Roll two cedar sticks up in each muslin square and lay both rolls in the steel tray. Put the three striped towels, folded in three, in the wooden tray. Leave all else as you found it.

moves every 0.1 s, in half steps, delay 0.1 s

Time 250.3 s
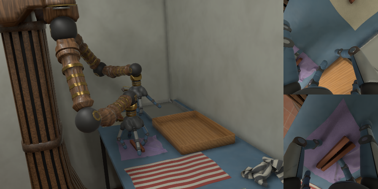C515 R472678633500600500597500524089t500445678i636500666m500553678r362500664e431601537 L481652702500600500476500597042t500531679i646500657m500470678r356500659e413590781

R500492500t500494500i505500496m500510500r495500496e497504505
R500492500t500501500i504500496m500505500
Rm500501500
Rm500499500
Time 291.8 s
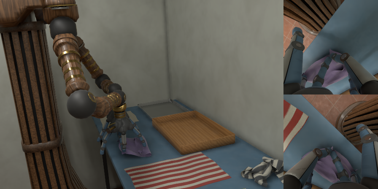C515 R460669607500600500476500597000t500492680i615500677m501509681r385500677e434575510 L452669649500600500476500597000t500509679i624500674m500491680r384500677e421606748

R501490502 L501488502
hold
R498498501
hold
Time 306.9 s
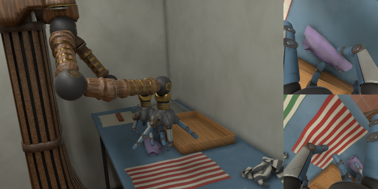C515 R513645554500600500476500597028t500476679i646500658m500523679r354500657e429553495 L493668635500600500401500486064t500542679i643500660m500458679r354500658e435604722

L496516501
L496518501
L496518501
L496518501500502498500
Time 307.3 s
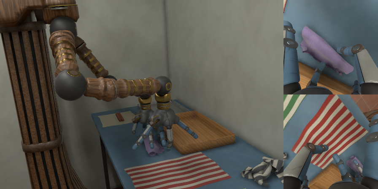C515 R513645554500600500476500597028t500476679i646500658m500523679r354500657e429553495 L492671635499600500401499487064t500542679i643500660m500458679r354500658e434605721

L496518501e504498501
L496518501
L498516501
L498512501
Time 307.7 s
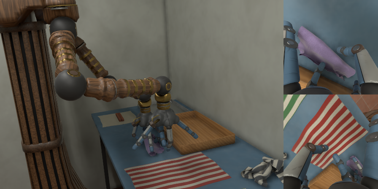C515 R513645554500600500476500597028t500476679i646500658m500523679r354500657e429553495 L492676634500600501401500488064t500542679i643500660m500458679r354500658e434605721

L498508501
hold
L498500501
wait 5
L497498503
hold
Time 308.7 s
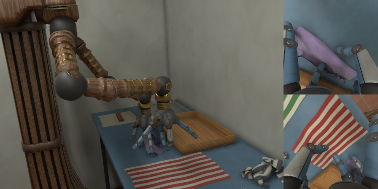C515 R513645554500600500476500597028t500476679i646500658m500523679r354500657e429553495 L492677634500600500401500488064t500542679i643500660m500458679r354500658e433605721

hold
hold
L500498502t500505500m500495500
L501498502t500511500m500489500
L504498501t500515500m500484500
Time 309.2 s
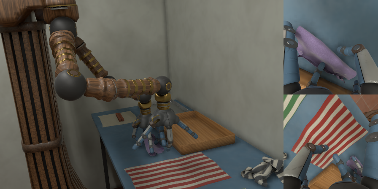C515 R513645554500600500476500597028t500476679i646500658m500523679r354500657e429553495 L492677635500600500401500488074t500547679i643500660m500454679r354500658e434605721

Lt500515500m500484500
L501500502
L501500502m500495500
L501498502
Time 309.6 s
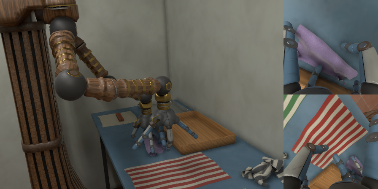C515 R513645554500600500476500597028t500476679i646500658m500523679r354500657e429553495 L494677635500600500401500488103t500562679i643500660m500439679r354500658e434605721

L501498502
L501498502
L502498500
L504500501
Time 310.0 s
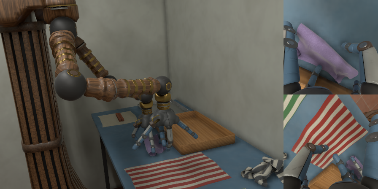C515 R513645554500600500476500597028t500476679i646500658m500523679r354500657e429553495 L494677635500600500401500488104t500562679i643500660m500439679r354500658e435605721

L503500503
L501498502
L501498502
hold
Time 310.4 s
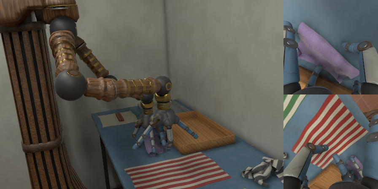C515 R513645554500600500476500597028t500476679i646500658m500523679r354500657e429553495 L495677635500600500401500488104t500562679i643500660m500439679r354500658e435604721

hold
hold
L498492501t500494500i503500497m500506500
L496486501t500488500m500511500
L494488500t500488500m500512500
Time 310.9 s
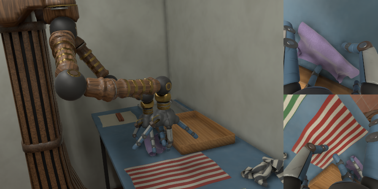C515 R513645554500600500476500597028t500476679i646500658m500523679r354500657e429553495 L495676635500600500401500488097t500558679i642500661m500441679r354500658e435604721

Lt500487500m500512500
L493498502t500487500m500512500
L491500502t500498499m500502499
L492500500t500495498i503500497m500508498r501500501
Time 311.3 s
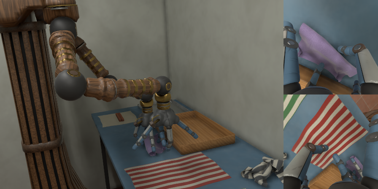C515 R513645554500600500476500597028t500476679i646500658m500523679r354500657e429553495 L495675635500600500401500488065t500541679i642500661m500456679r354500658e435605721

L492498500t500497500i504500496m500503500r500500499
L492498500m500503501
L494500500t500498501m500503501
L494500500t500496499i504500496m500507498r498500498
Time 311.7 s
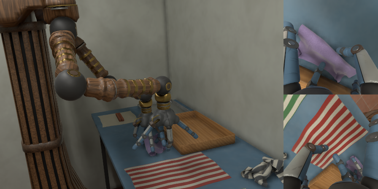C515 R513645554500600500476500597028t500476679i646500658m500523679r354500657e429553495 L493675635500600500401500488059t500539679i641500662m500460679r358500661e434605721

L492498500t500499500i505500496m500502500r495500496
L491498502
L493500502
L496502501t500501500i504500496
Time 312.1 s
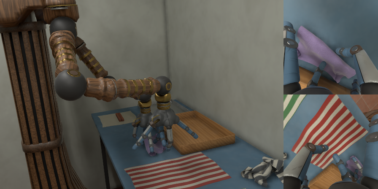C515 R513645554500600500476500597028t500476679i646500658m500523679r354500657e429553495 L492676635500600500401500488055t500537679i643500660m500463679r356500660e433606721

L498502500
L498504501r498500498
L498504501i504500496
hold
